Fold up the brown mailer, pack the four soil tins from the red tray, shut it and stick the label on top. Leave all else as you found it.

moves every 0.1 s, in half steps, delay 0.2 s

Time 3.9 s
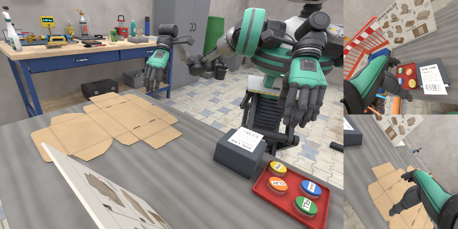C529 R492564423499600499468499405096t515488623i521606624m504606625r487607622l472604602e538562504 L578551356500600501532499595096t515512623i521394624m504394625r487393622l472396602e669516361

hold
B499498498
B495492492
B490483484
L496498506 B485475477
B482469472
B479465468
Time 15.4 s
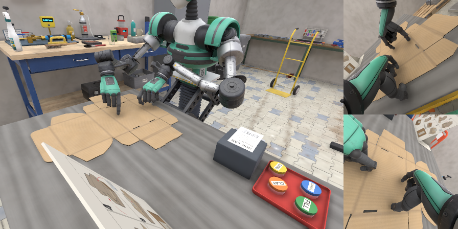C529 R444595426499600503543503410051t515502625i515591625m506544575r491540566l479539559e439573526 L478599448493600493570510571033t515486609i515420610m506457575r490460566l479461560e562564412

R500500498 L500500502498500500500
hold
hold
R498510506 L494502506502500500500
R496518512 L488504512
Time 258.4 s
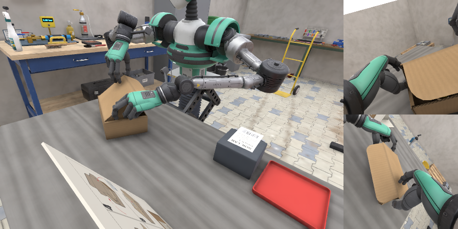C529 R453560432507599513459515410058t515509625i523581625m506584625r490540566l479539560e423539518 L465579383449586510578541547040t520474623i524420626m507419625r490460566l478461560e591544408

R509530470469530529500e510506488 Lt488532499
R498536482469514539500i501501500 Lt488533498
R490538486473504539500i500501500 Lt488534497
R482542486479500532500i500501500 Lt489533497
R482544488481500526500t502504500
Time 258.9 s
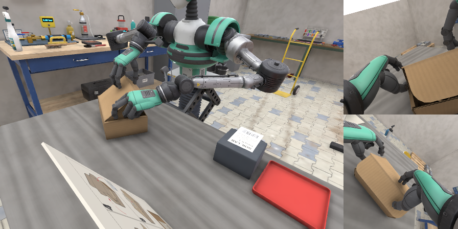C529 R458565423493600497429492430062t514507625i524583626m506584625r490540566l479539560e429538509 L465578383449585510578541547045t516480623i524420626m507419625r490460566l478461560e591543408

R490548492481500528500t502506500 Lt492530496
R498540496485498526500t501507500 Lt493527497
R500524498492498514500t500507500 Lt494525497
Ri500498500m500498500 Lt495522498
Rt499510500i499494500m500495500r500500498l500500498 Lt495520498
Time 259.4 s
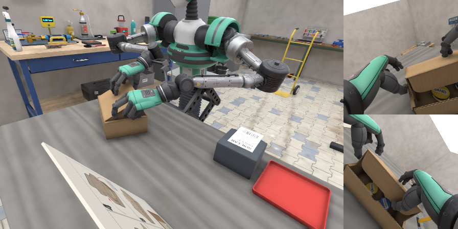C529 R455574422468593481434464434063t516506624i524585626m506584625r490540566l479539560e429541510 L465578382449586510578541547049t514483623i524420626m507419625r490460566l478461560e591543408

R496506496500500500500t500512500i499492500m500494499r500500497 Lt496518498
R496506496500500498500t500508500i500495500m500497499r500500497l501500497 Lt496515499
R502506502500498488500t501504500i500497500m500499500r500500497
R508506508501496474500t501501500i500498500m500501500r500500497l500500498e488508522 Lt496516500
R512508508509496468500i500498500l500500498e490506518 Lt496516501
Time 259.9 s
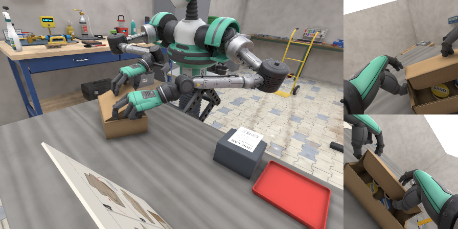C529 R455575422466592480435462435057t515510624i524584625m506581625r490540563l479539557e429542510 L466579383450586510578541547047t515482621i524420626m507419625r490460566l478461560e591544408

R514506506519498468500t499500500m501498500r499501499l500501499
R518504504527500469500t498504500i500493500m501494500
R520506502529504469500t498506500m500492499 Lt497516501
R520514500527506473500t499508500m500493499
R518522502520510478500t500498500i500501500m500502500r500500503l500499502
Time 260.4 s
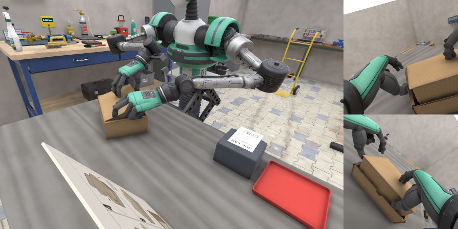C529 R459575424488599489429484432064t516508625i524586625m506587625r490541560l479540555e428543512 L466579383450586510578541547047t515482620i524420626m507419625r490460566l478461560e591544408

R514526502510508488500
R506524500504504494500
Rm500501500r500500502l500500502
Ri500498500r500500502
R498502498500500500500r500500502 L498502498500500500500
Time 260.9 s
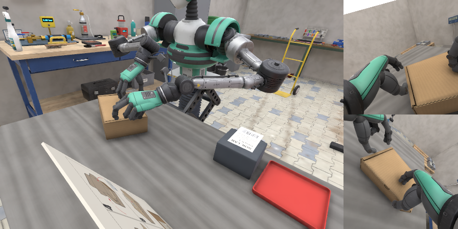C529 R463579425503600503424504435060t515510625i524586625m506584625r490541563l478539557e431545508 L466579382450586510578541547047t516482620i524420626m507419625r490460566l478461560e591544408

Rr500500502l501500501
L500504498
Rm500501501
Ri500498501
L502514500
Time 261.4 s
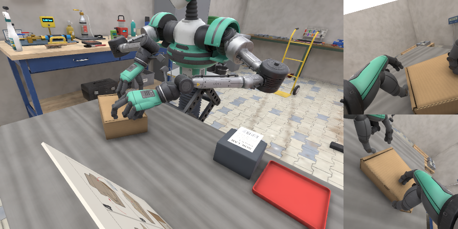C529 R463579425503600503424504435060t515509625i524585625m506584625r490540566l479539559e431545508 L465578382449586510578541547052t515487621i524420626m507419625r490460566l478461560e591543408

R498508498502500498500i501500500 L504526500500500498500t499509501
R498514498i500500499m501500500 L506538500
R500516498 L504538500
L500534500
R498514496
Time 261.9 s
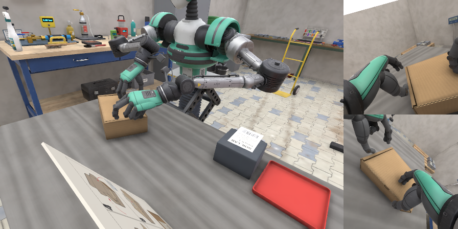C529 R463579425503600503424504435060t515509625i524584625m506585625r490541566l479539559e431545508 L466579382449586509578541547050t516485620i524420626m507419625r490460566l478461560e592543408

hold
R498512496 L496528500500500498500t495514501
R500500496i500500501m501500502e512514504 L496518500e498506506
R500482498e524516507 L496498500e498500512
R500462498e532506509 L498476498t496513502e498488514
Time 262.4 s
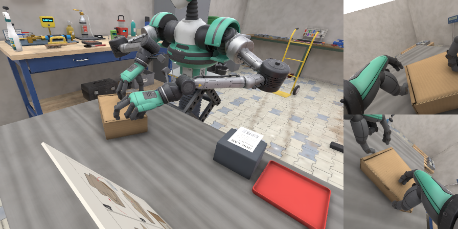C529 R463579425503600502424504436060t515509625i524584625m506585625r490541566l479539559e432546508 L467579383450586510579540547048t517483620i524420626m507419625r490460566l478461560e592543408

R500444500m500500499e534496507 L502454500e500478514
R502446502m499500499e532488507 L504448500t500500501e500474514
R502454502e530482507 L502454502t502493502e498474512
R500460500e528480509 L500460498t503492502e496472512
R498460498e528480507 L498462498e496472512
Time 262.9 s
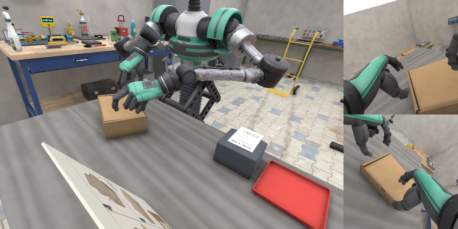C529 R463568425504600503424505435060t515509625i524584626m507585626r490541566l479539559e439546509 L467570383450586510579540547059t513494622i524420626m507419625r490460566l478461560e591540411

R500462498e532484507 L498462498e494476512
R500470500e534490509 L500470500e494480514
R502482500e536498509 L500482500e494488514
R500496502e526508507 Le496500510
Re512510502
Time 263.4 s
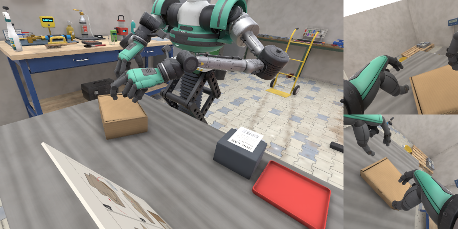C529 R463559424504600504424505435060t515509625i524584626m506585626r490541566l479539559e447541511 L466560382450586510579540547052t515487624i524420626m507419625r490460566l478461560e590533414

hold
R498498498
hold
L502498502 B499502500
B496509500
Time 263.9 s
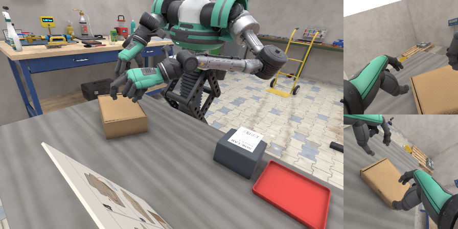C529 R463559424504600504424505436060t515509625i524584626m506585626r490541566l479539559e450543512 L466561382450586510579540547052t515487624i524420626m507419625r490460566l478461560e589533415

B492519500
B489528500
B486535500
B484539500
B484539500
